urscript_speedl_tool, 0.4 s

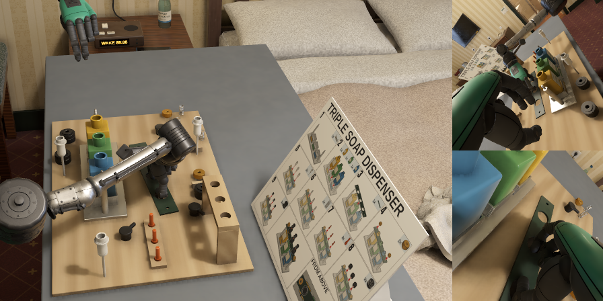R -118 894 1151, -1 100 1, -35 -1 94, 25, tips 17 19 107, 17 74 108, 6 44 68, -10 40 60, -21 40 54. L -322 700 1414, 18 96 -23, -36 28 89, 31, tips 15 -23 124, 24 -70 125, 6 -70 125, -10 -40 66, -22 -39 59. Base. Camera 902, 2 56 82, 100 -4 0

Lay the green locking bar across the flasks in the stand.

speedl(in_tool([-0.010, -0.020, -0.001, 0.00, 0.00, 0.00]), a=5) # right
rq_move(228) # right
set_thumb([0.000, 0.000, 0.000]) # right
set_index([0.000, 0.000, 0.000]) # right
set_middle([0.000, 0.000, -0.008]) # right
set_ring([0.000, 0.002, -0.004]) # right
set_little([-0.001, 0.003, -0.006]) # right
speedl(in_tool([0.000, 0.000, 0.000, 0.00, 0.00, 0.00]), a=5) # left
rq_move(171) # left
set_thumb([0.000, 0.000, 0.000]) # left
set_index([0.000, 0.000, 0.000]) # left
set_middle([0.000, 0.000, 0.000]) # left
set_ring([0.000, 0.000, 0.000]) # left
set_little([0.000, 0.000, 0.000]) # left
set_base([0.000, 0.000, 0.000])
